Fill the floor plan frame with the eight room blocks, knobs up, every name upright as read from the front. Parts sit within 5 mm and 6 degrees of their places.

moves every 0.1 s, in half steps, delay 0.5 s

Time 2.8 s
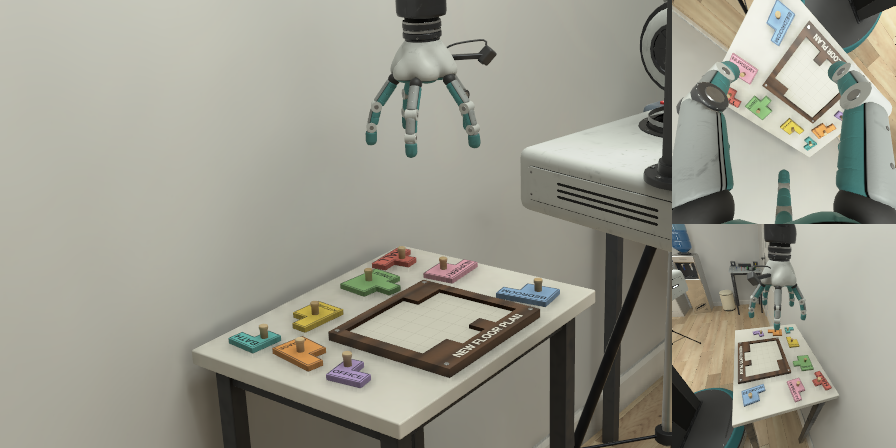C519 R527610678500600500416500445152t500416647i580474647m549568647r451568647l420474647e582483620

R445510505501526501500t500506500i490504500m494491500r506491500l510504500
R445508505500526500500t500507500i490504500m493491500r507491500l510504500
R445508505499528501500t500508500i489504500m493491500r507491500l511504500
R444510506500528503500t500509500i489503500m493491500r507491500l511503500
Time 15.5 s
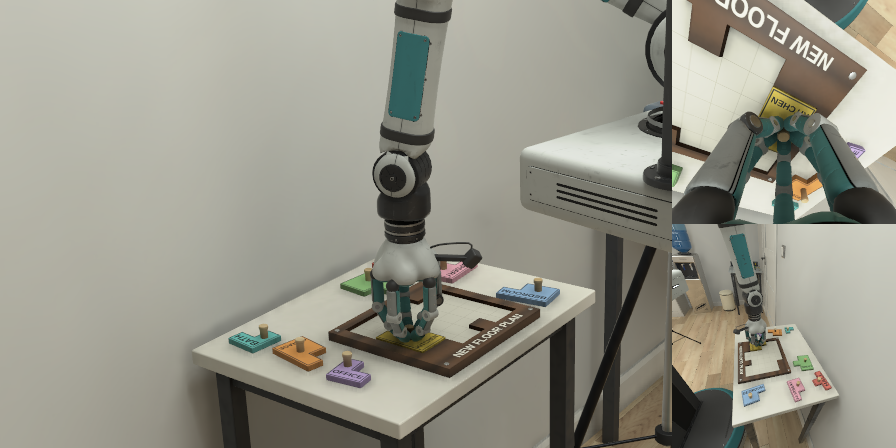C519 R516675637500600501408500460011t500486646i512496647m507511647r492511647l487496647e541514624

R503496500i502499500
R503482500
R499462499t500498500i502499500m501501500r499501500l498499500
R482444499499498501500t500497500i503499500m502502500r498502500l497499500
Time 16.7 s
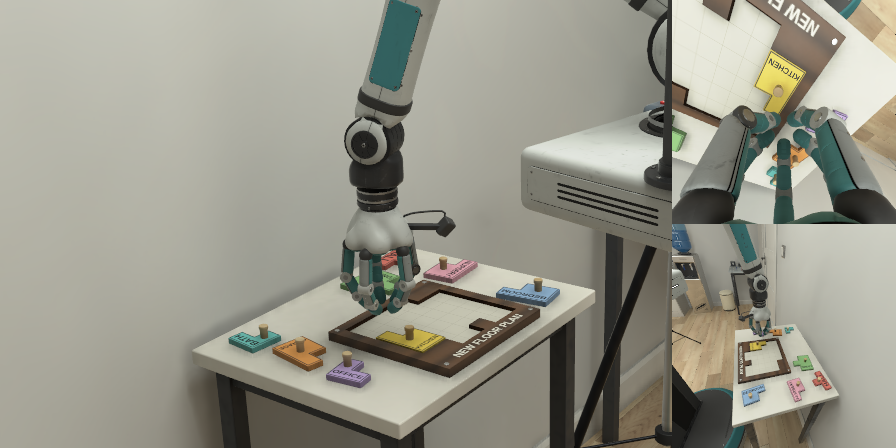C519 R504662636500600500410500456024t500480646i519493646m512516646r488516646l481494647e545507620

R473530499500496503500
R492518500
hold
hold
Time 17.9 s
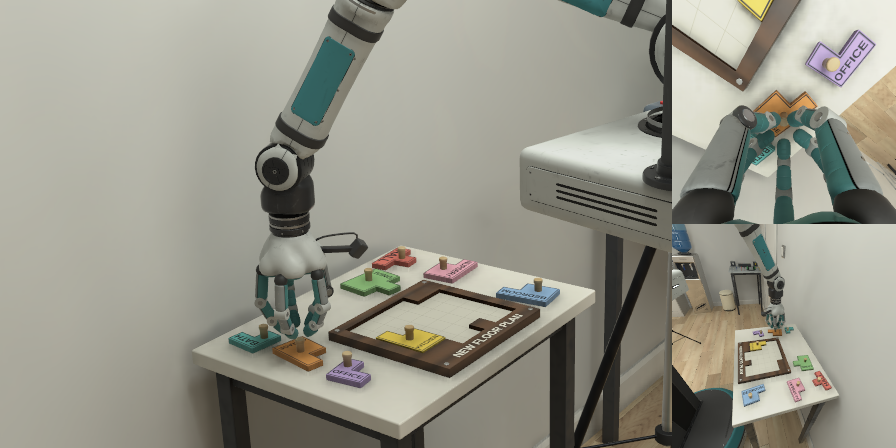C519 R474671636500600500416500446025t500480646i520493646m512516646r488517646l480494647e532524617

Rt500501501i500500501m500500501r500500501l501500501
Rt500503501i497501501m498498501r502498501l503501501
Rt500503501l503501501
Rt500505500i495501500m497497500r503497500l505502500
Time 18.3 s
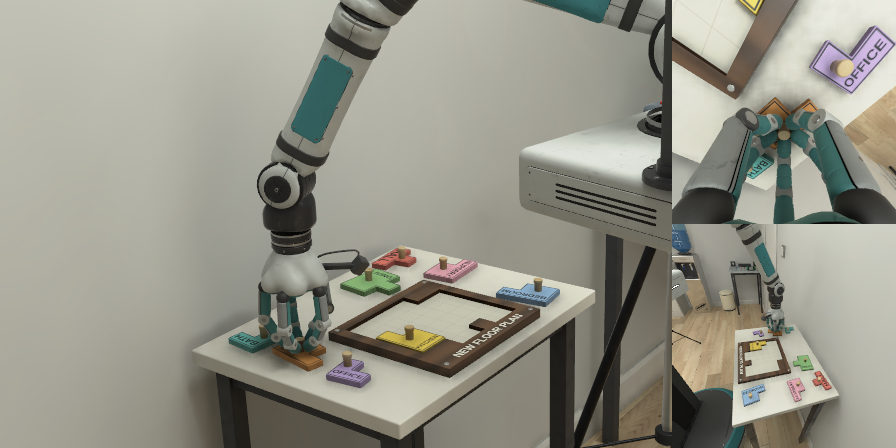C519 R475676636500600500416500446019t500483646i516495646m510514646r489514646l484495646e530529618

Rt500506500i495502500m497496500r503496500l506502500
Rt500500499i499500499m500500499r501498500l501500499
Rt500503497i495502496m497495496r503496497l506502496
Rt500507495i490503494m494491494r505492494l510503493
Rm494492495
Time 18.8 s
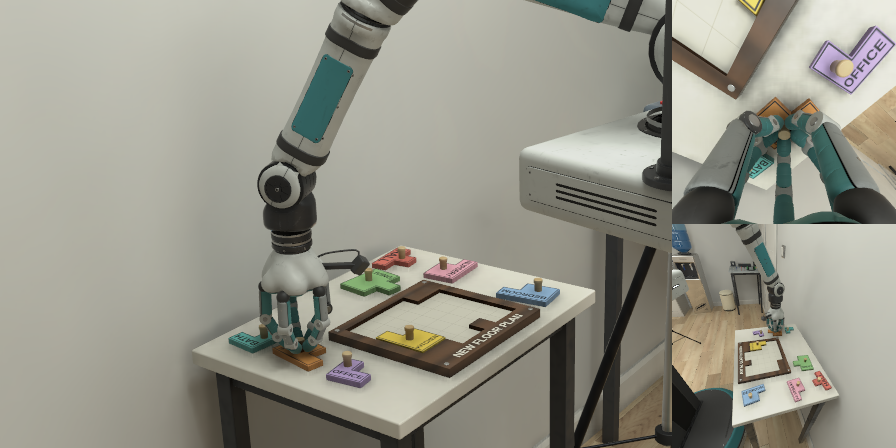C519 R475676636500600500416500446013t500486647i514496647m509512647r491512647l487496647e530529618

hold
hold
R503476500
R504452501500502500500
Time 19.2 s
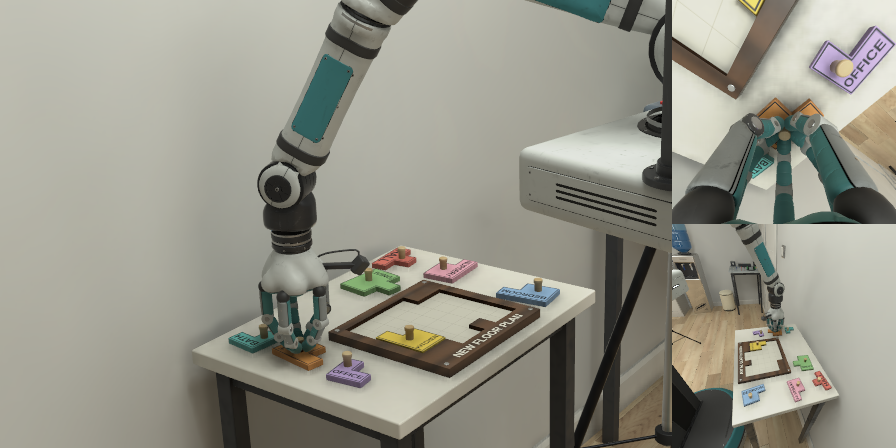C519 R475676636500600500416500446011t500488647i512496647m508511646r492511647l488496647e530529618

R516426504500516500500
R530416509500532500500
R550434518500554500500
R567464523500574500500
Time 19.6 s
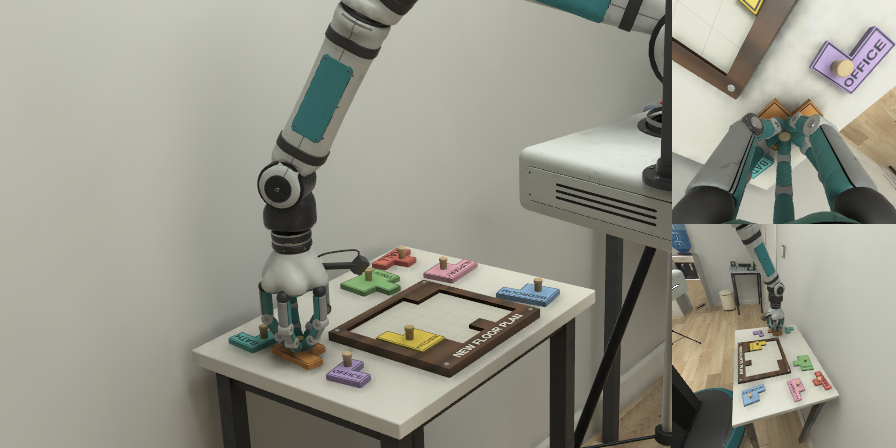C519 R475676636500600500416500446009t500489646i511496646m508510646r493510646l489497646e530529618

R572486526500584500500
R575496526500586500500
R577500527499586499500
R577498527499586499500
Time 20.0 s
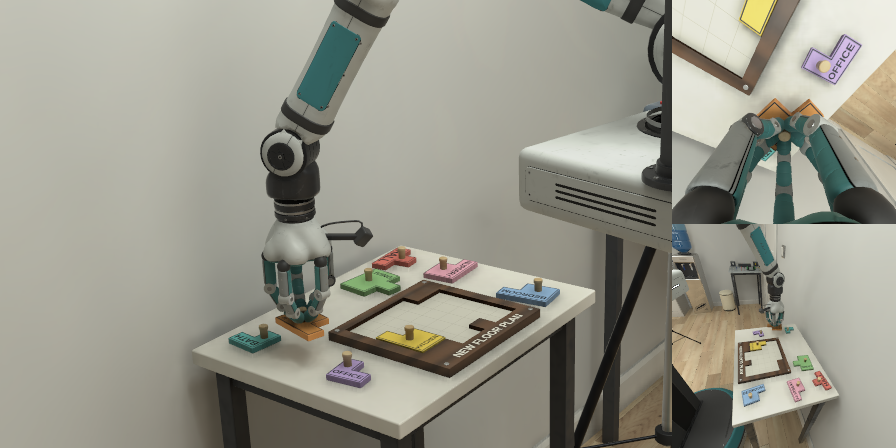C519 R478662637500600500410500456009t500489646i511496646m508510646r493510646l489497646e536517617

R575498526500586500500
R575498526500586500500
R577498527500584500500
R577498527501584499500
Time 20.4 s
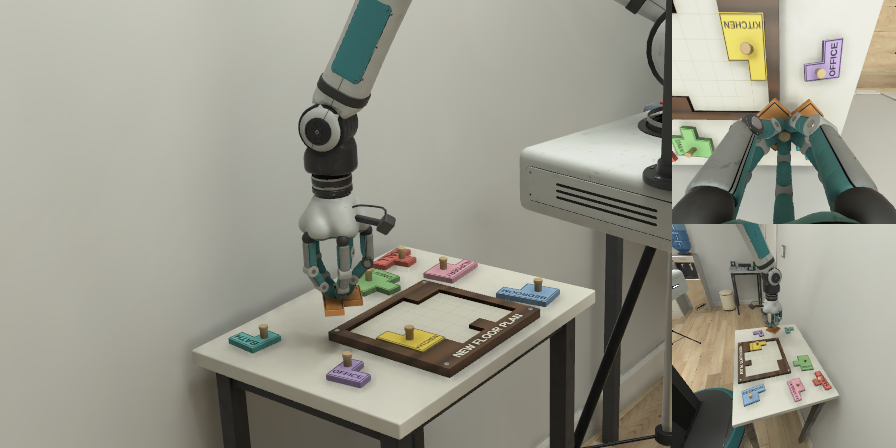C519 R495658643500600500403500523009t500489646i511496646m508510646r493510646l489497646e545508622

R575498526501586499500
R575498526500586500500
R577498527500586500500
R577498527500586500500
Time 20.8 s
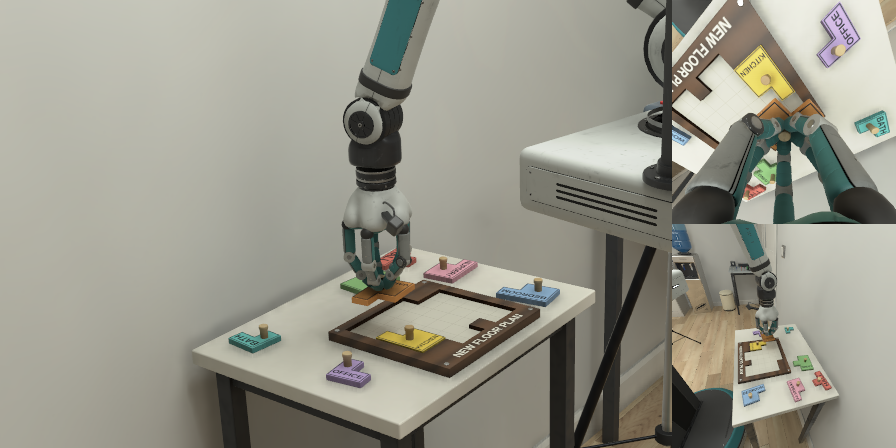C519 R509658648500600500431500572009t500489646i511496646m508510646r493510646l489497646e550505625

R575502526500586500500
R572508526500584500500t500505498r506494495
R564530523501572499500
R553550518501558499500
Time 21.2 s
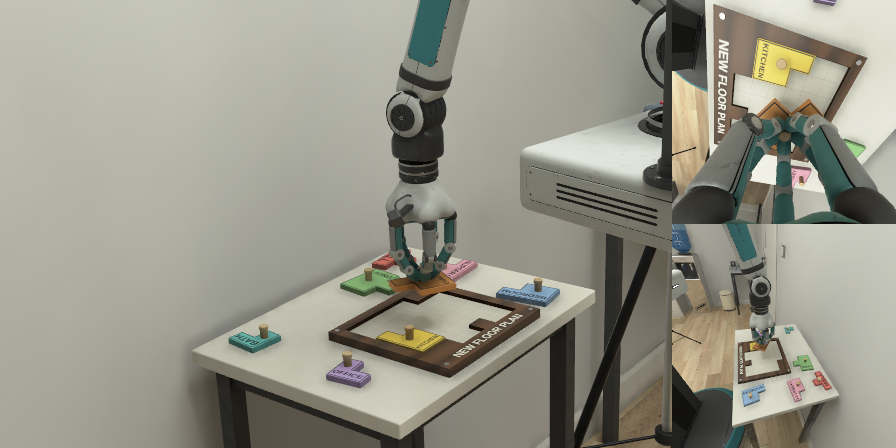C519 R527658655500600500497500600009t500489646i511496646m508510646r493510646l489497646e559501632

R531552511500534500500
R513542504500512500500
R504524499
R503510497
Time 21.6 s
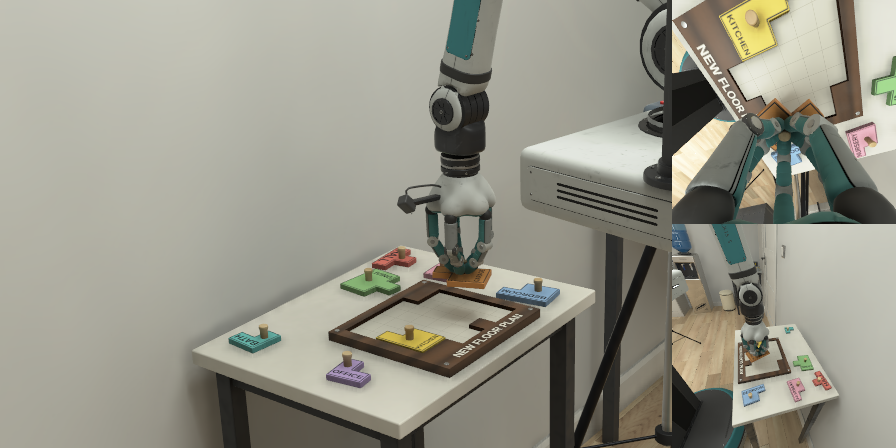C519 R541659660499600500551500586009t500489646i511496646m508510646r493510646l489497646e565500637

hold
R503498500500500500500
hold
hold
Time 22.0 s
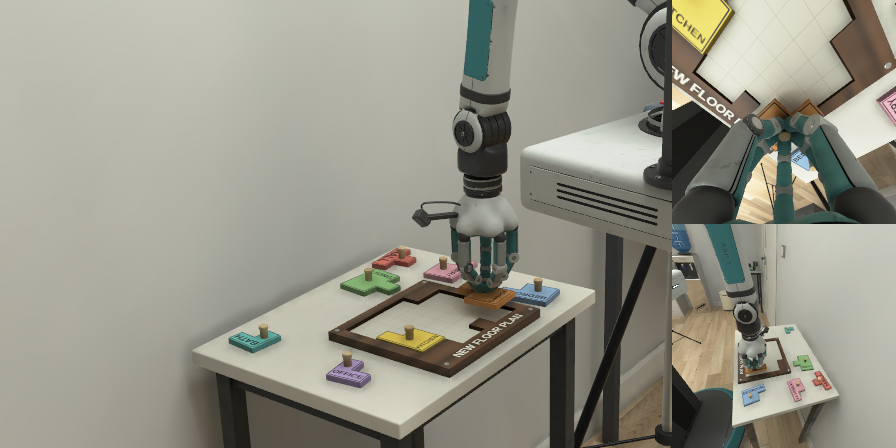C519 R548670663500600500573500568009t500489646i512496646m508510646r493510646l489497646e563508646

R501500499500504500500
R499502499500506500500
R499504499i491503495r504493496l509502495
R501506499
R504506499
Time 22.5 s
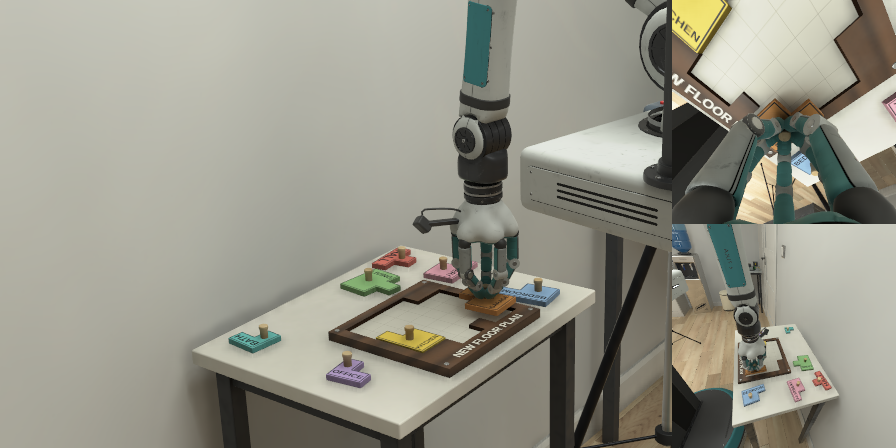C519 R548671663500600500573500568009t500489646i512496646m508510646r493510646l489497646e563509646

R503506500
R503508500
R503508500
R504506499
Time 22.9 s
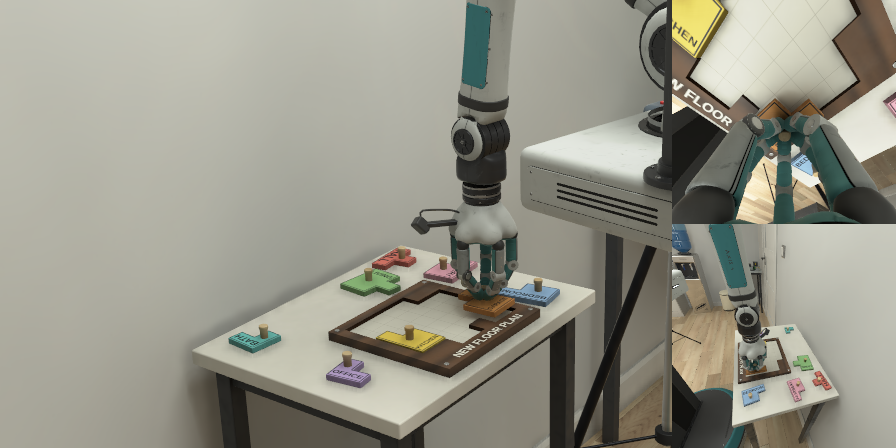C519 R548672663500600500575500566009t500489646i512496646m508510646r493510646l489496646e562510646

R504504499
R504502499
R504500499
hold
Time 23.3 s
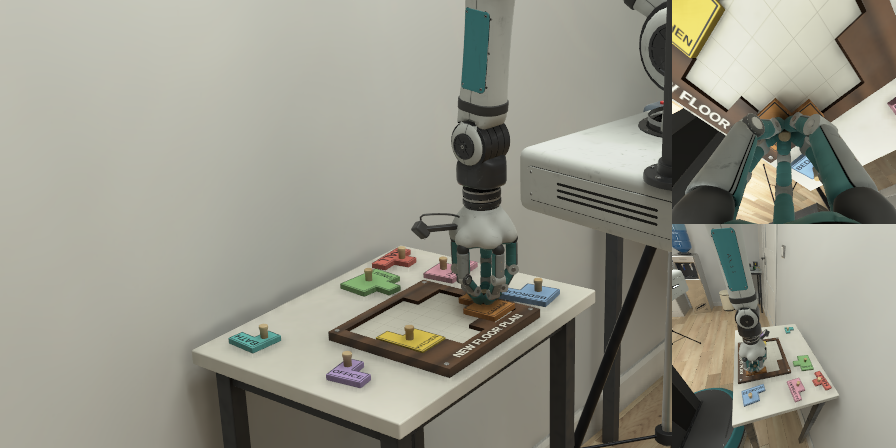C519 R548674663500600500575500566009t500489646i512496646m508510646r493510646l489496646e561511647

hold
R504500499t500504498i493502496m496495497r504495497l506502497
Rt500501499i498501499m499498499r501498499l502501499
Rt500499500i501500500m500501500r499500500l499500500
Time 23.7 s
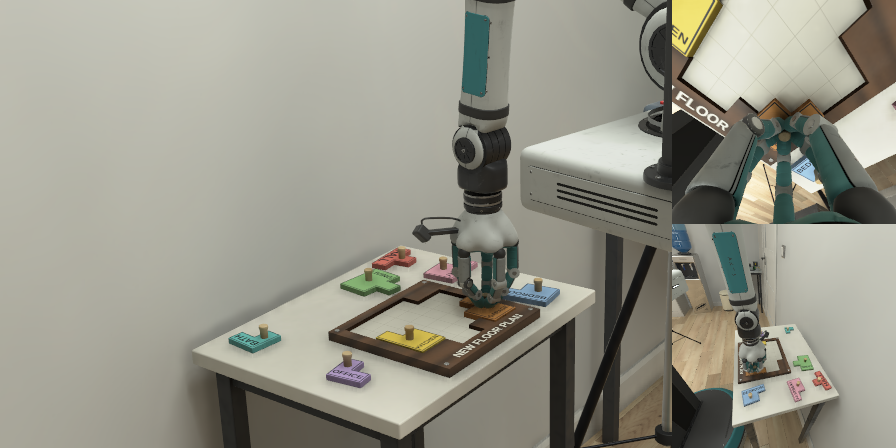C519 R548674663500600500575500566008t500489646i511496646m508510646r493510646l489496646e561512647

Rr500501500
Rt500499500m500501500r499501500l499500500
Ri501500500m501501500
Rt500497500i503499500m502502500r498502500l497499500
Rt500496500i504498500m502503500r498503500l496499500
Rt500496500m502502500r499502500l496498500
Ri502499500m501501500
R503496500
R503482500r499501500l499500500
R504464501t500498500i501500500m501501500r499502500l498500500
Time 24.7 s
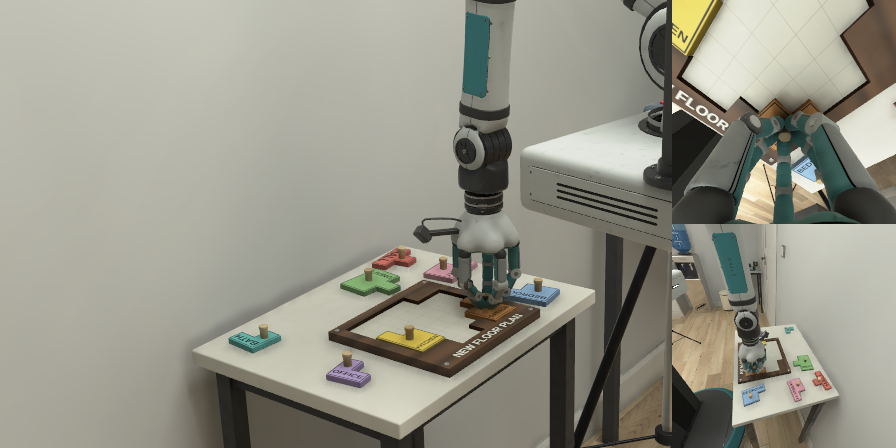C519 R548675663500600500575500566013t500486647i514496647m509513646r491512646l487496647e561512648

R514446508500488500500t500497500i502499500m502502500r498503500l497500500
R529436519500472500500t500498500
R547452532500454500500
R559476540500440500500i501500500
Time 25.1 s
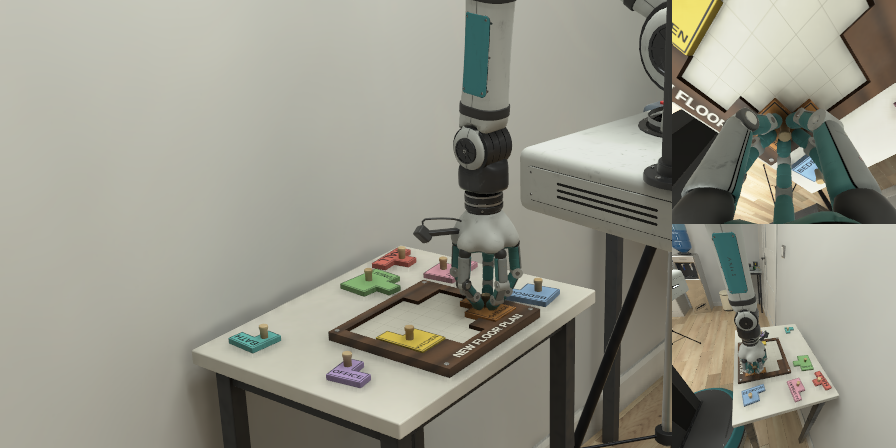C519 R548674663500600500575500566019t500482647i517494647m510514646r490514646l483494647e562511647

R564492546500434500500
R564500546500432500500
R561510540500434500500
R554520536500442500500
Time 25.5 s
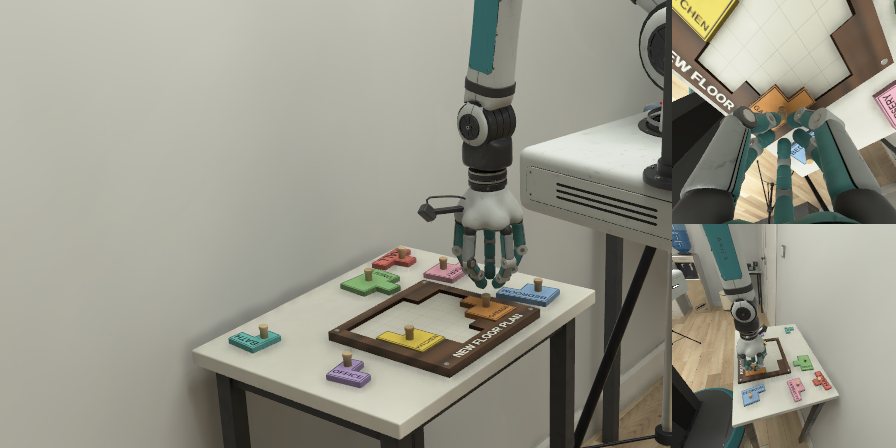C519 R552663666500600500564500577024t500480647i519494647m512516646r488516646l481494647e571501644

R536528526500462500500
R519530512501480499500
R507518501501492499500
R501504499
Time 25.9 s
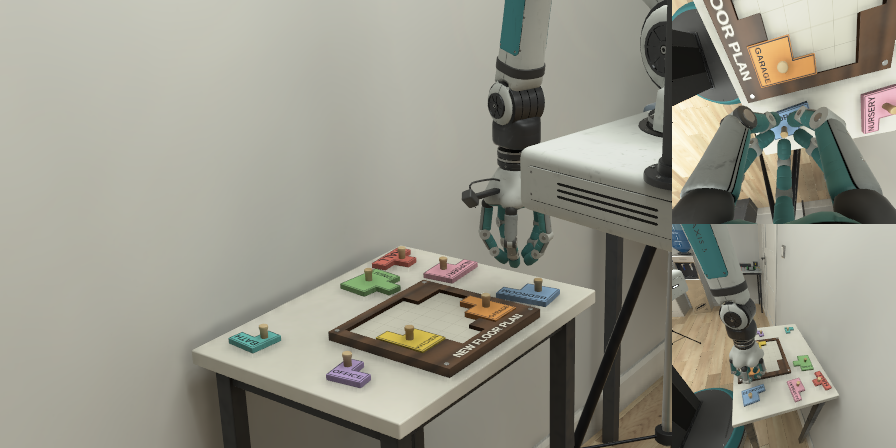C519 R566662675500600500520500598025t500480647i519494647m512516646r488517646l480494647e580502650

hold
hold
hold
hold
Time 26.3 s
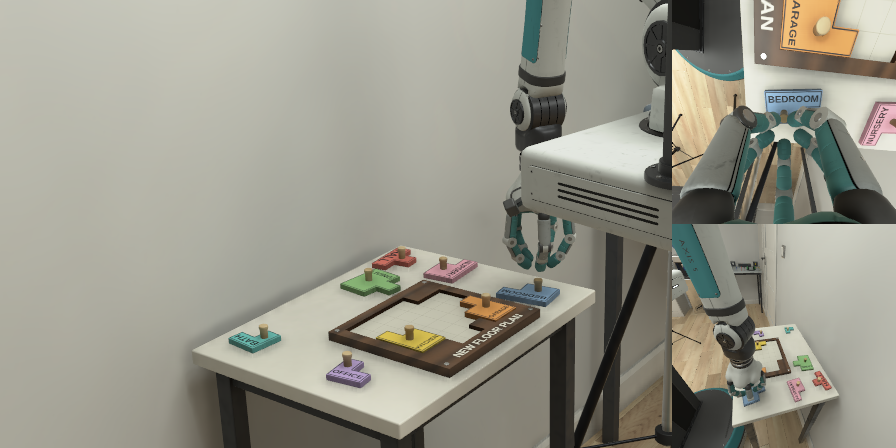C519 R572668680500600500496500600025t500480647i519494647m512516646r488517646l480494647e582507655

R501500499
hold
hold
hold
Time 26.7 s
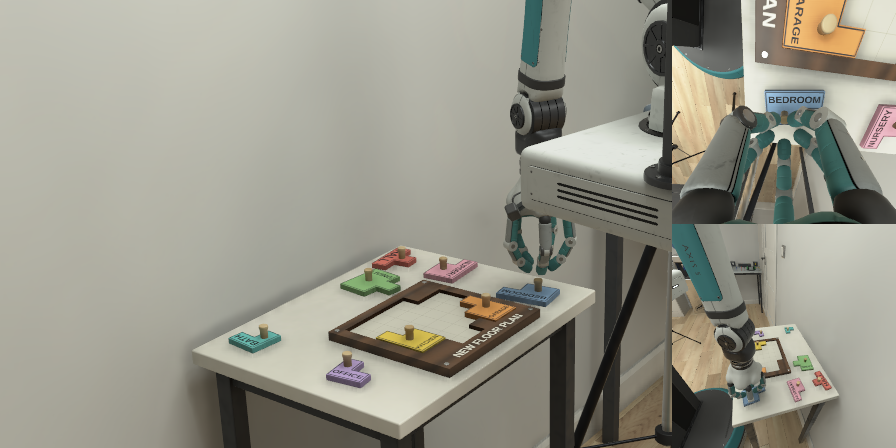C519 R572668680500600500495500600025t500480647i519494647m512516646r488517646l480494647e582507655

R499518499
R499534499t500502500i498501500m499499500r500499500l502500500
R501538499t500504500i496501500m497497500r502497500l504501500
R503530500t500503498i495501498m497497498r502497498l505501498
R501516499t500501500i499500500m499500500r500500501l501500500
Rt500501500i499500500m499499500r501499500l501500500
R501498499t500502500i497501499m499498499r502498499l503501499
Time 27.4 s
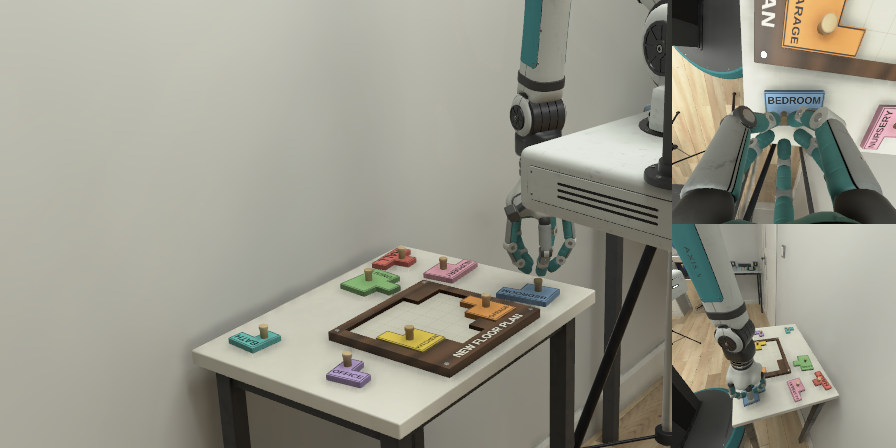C519 R572669680500600500496500600025t500480647i519494647m512516646r488517646l480494647e582508657

Rt500501500i500501500m500500501r500499500l501500500
Rt500503501i497501501m499498501r502498501l503501501
Rt500504501i497501501m498498501r502498501l503501501
Rt500505500i496501500m497496500r503497500l505502500
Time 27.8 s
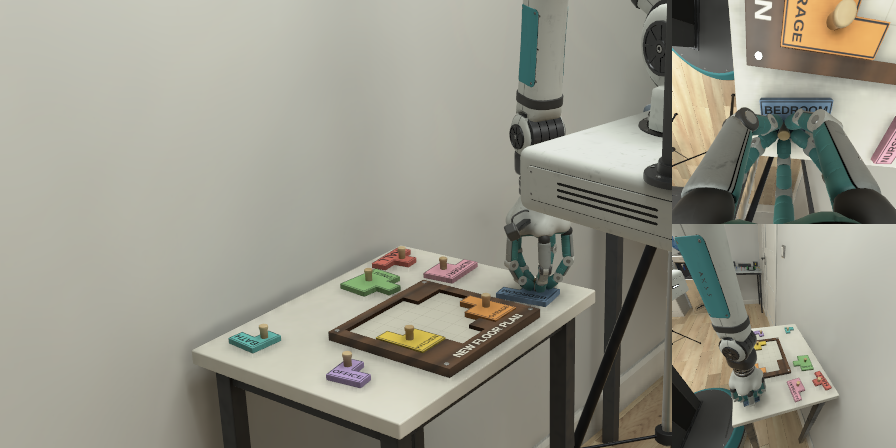C519 R572676680500600500496500600019t500483646i516495646m510514646r489515646l484495646e580514660

Rt500506500i495502500m497495500r503496500l506502500
Rt500501499i498501499m499499499r500499499l502501499
Rt500504497i494502496m496495496r503495496l506502496
Rt500507495i490503493m494491493r506491494l511503493
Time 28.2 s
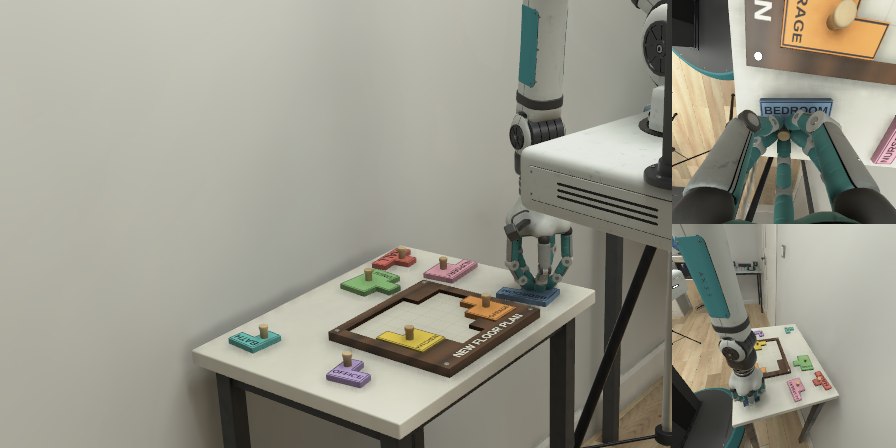C519 R572676680500600500496500600014t500486647i513496647m509513647r491513647l486495647e580514660

Rr506492495l510503494
Ri491502495m495492495
hold
hold
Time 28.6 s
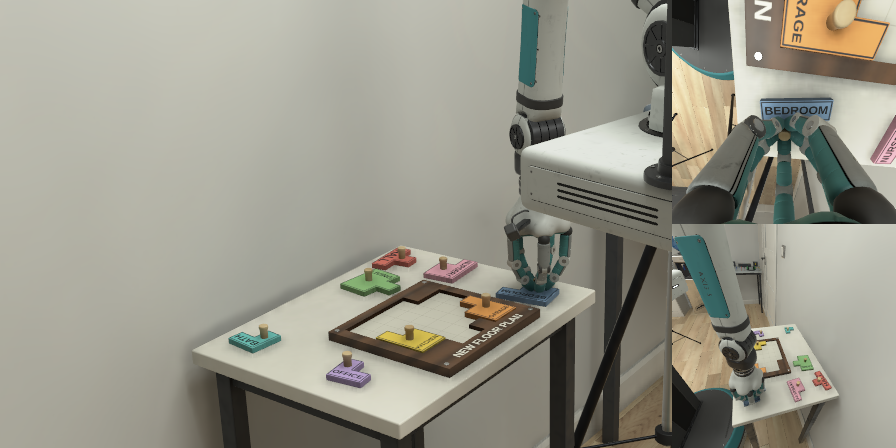C519 R572676680500600500496500600010t500488647i512496647m508511647r492512646l488496647e580514660

R501478499
R500454497
R489428492500510500500
R472416486500522500500
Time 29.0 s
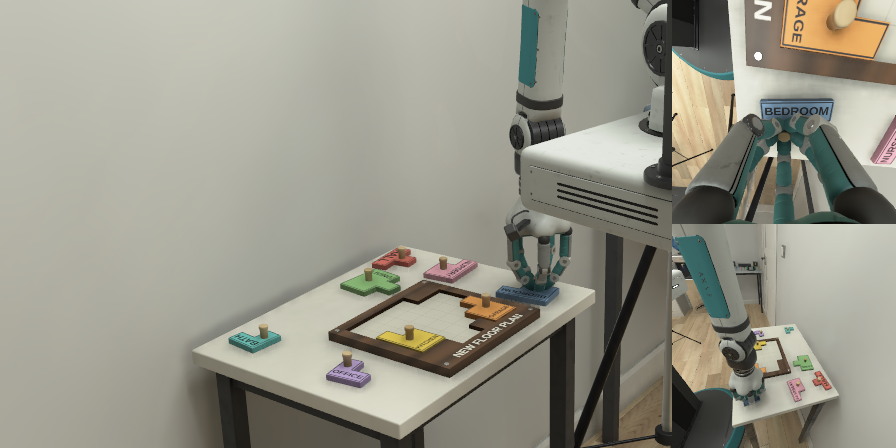C519 R572676680500600500496500600009t500489646i511497646m508510646r492511646l489497647e580514660

R446434475500538500500
R425464466500554500500
R415486462499562501500
R412496462499564501500m494493495l510502494
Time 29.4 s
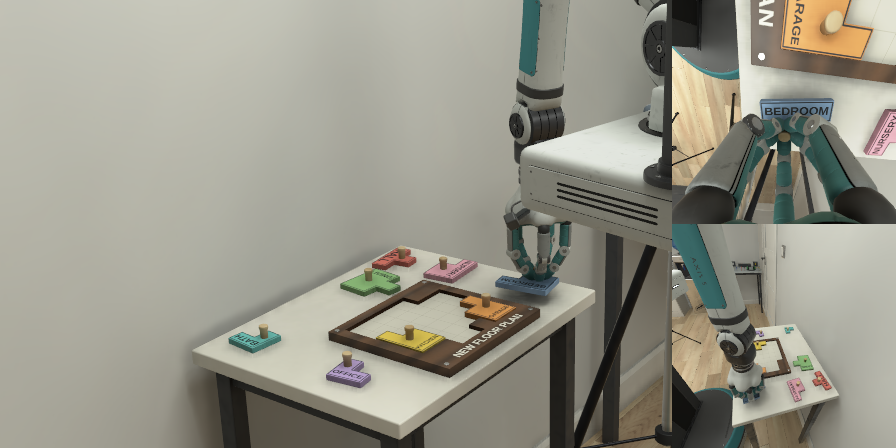C519 R571667679500600500499500600009t500489646i511497646m508510646r492511646l489497647e581506655

R415498459499564501500
R415498459500564500500
R413498460500566500500
R413500460500566503500
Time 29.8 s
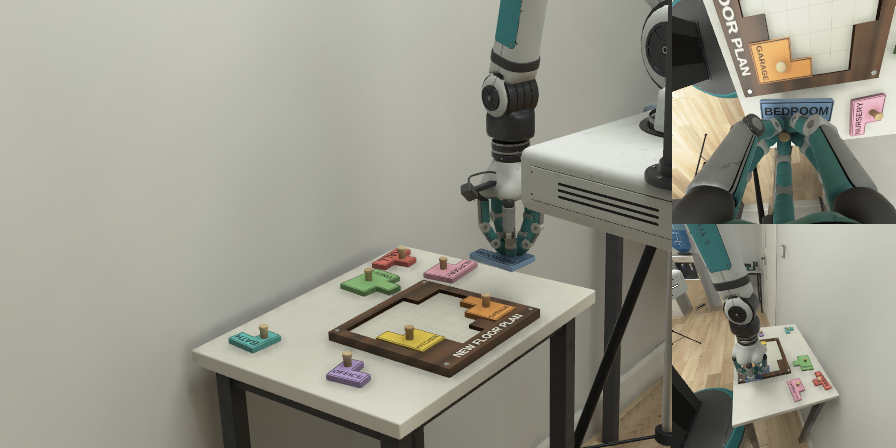C519 R556658673500600500534500594009t500489646i511497646m508510646r492511646l489497647e575499644

R413498460500564503500
R415498462499564501500
R415502462499564501500
R417510462499562501500
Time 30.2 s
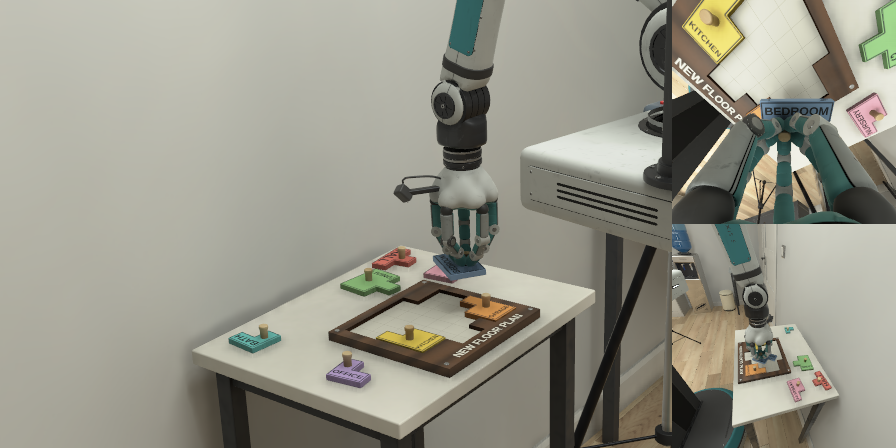C519 R536658664501600500574499567009t500489646i511497646m507510646r492511646l489496647e563501637

R429530467501554501500
R444550474501544501500
R470552485499526501500
R491540494
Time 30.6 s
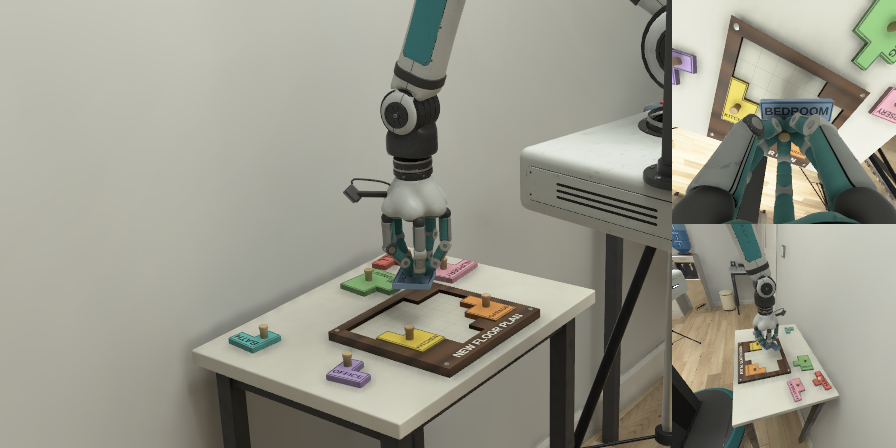C519 R517658655501600500597499525009t500489646i511497646m507510646r492511646l489496647e554504630

R503522500
R503508500501500501500
hold
hold
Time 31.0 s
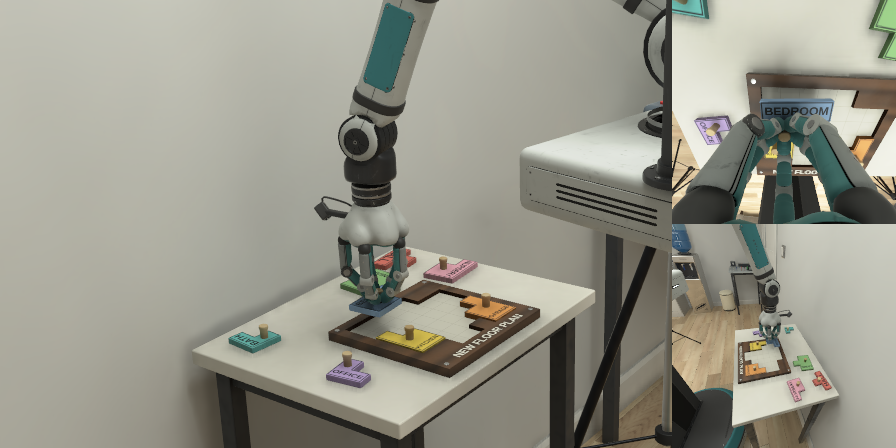C519 R504667650501600500600499493009t500489646i511497646m507510646r492511646l489496647e544513628

hold
hold
hold
R504498501
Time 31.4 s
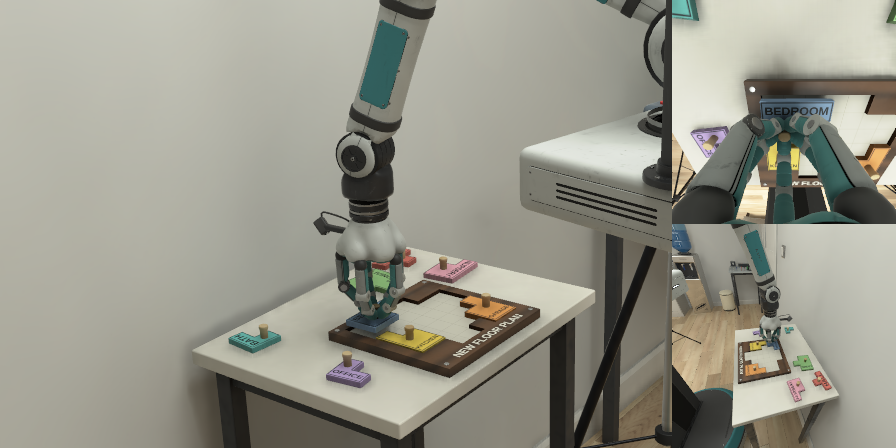C519 R504671650500600500600500492009t500489646i511497646m507510646r492511646l489496647e542516629

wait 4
R503500500500502500500
R501504501
R501506501
R503506500i491501496r506494496
R504504499
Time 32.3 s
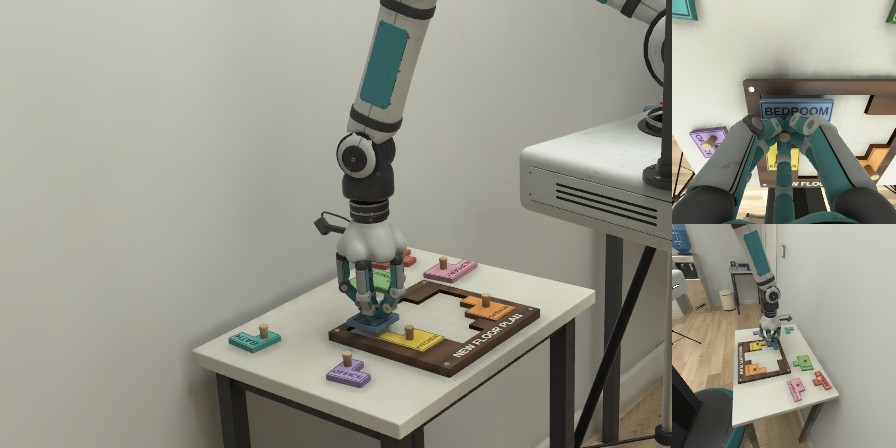C519 R504671650500600500600500492009t500489646i511497646m507510646r492511646l489496647e542516629

R503506500
R501506499
R501506499
R501504499
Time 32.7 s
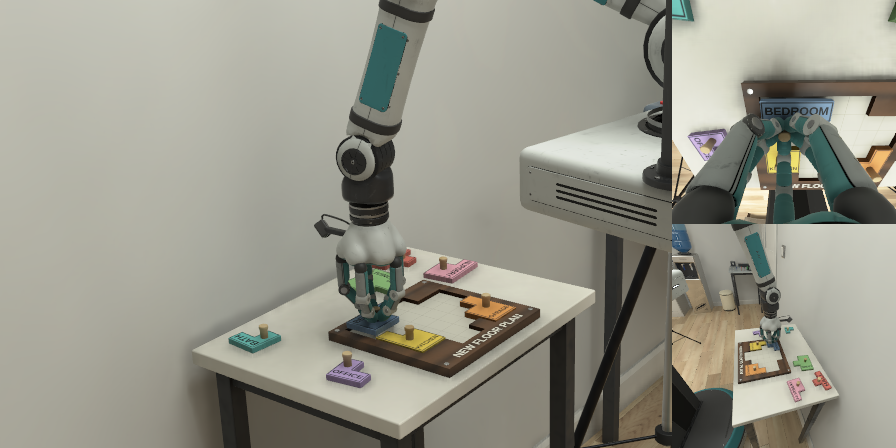C519 R504672650501600500600500491009t500489646i511496646m507510646r493511646l489496647e542517629

R499502499
hold
hold
hold
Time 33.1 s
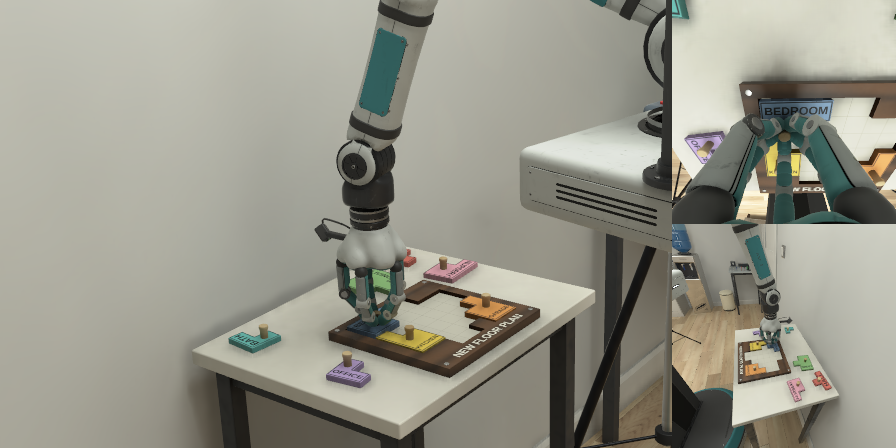C519 R504674650501600500600500491009t500489646i511496647m507510646r493511646l489496647e541518629

hold
Rt500505498i493501496m495495497r504495497l507501496
Rt500502499i498500499m498498499r501498499l503500499
Rt500499500i501500500m501500500r500501500l499500500
hold
Rt500499500m500501500r500501500
Ri501499500m500501500r499501500l499500500
Rt500497500i503499500m502503500r498502500l497499500
Rt500496499i504498499m502503499r497503499l495498499
Rt500496500i504499500r498502500l496499500
